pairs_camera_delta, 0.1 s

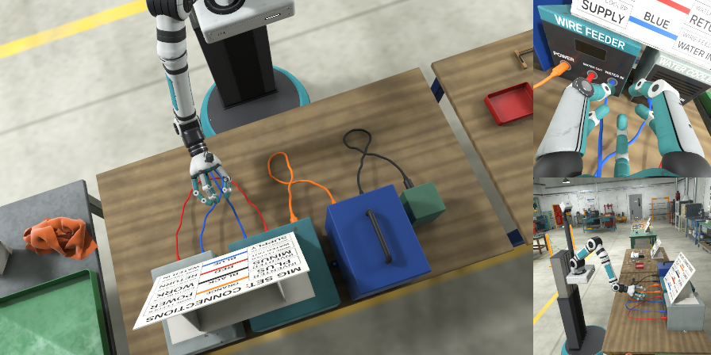R -152 63 1384, 39 92 -1, -76 33 56, 44, tips 0 -31 147, 29 -9 147, 17 24 146, -18 24 147, -28 -9 146. Base. Camera 1490, -10 -32 -94

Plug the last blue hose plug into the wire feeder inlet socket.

position x=-35 y=-34 z=-3 rotation rx=-0.1 ry=+0.0 rz=-0.1 grip=+20 thumb thumb_x=+0 thumb_y=-11 thumb_z=+0 index index_x=+11 index_y=-4 index_z=+0 middle middle_x=+7 middle_y=+10 middle_z=+0 ring ring_x=-7 ring_y=+10 ring_z=+0 little little_x=-12 little_y=-4 little_z=+0 | base forward=+0 left=+0 turn_left=+0.0
